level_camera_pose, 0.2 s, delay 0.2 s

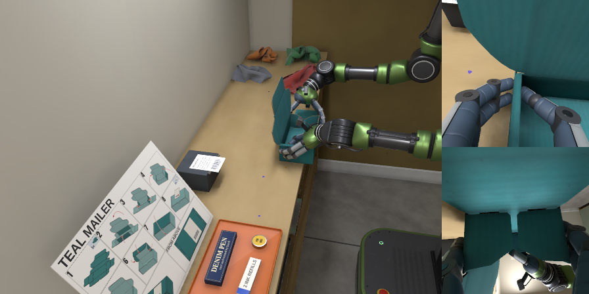R 245 774 1218, -21 55 -81, 97 0 -24, 126, tips 0 -76 145, 12 65 147, -12 71 147. L 147 769 1035, -77 60 21, 28 2 96, 4, tips 0 12 144, 12 -9 146, -12 -9 146. Base. Camera 1674, -6 58 82, 100 10 0
R561694554479555419597500476126t500500500i500500500m500500500 L537692509423560521528502596004t500500500i500500500m500500500 B500500500

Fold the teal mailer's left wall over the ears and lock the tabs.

R562693554480555419597500476126t500501500i500501500m500499500 L537692509423560521528502596000t500488495i500511495m500510496
